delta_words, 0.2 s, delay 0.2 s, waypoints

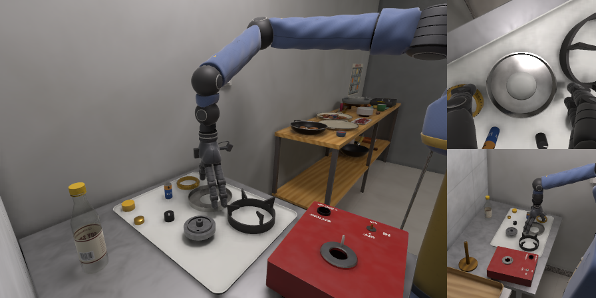R -50 399 718, 1 100 1, 34 1 -94, 152, tips 0 -99 172, 15 98 174, -15 98 174. Base. Camera 446, 0 33 94, 100 1 0

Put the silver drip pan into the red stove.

R left 1 down 20 ccw 1t500500500i500500499m500500499 B500500500
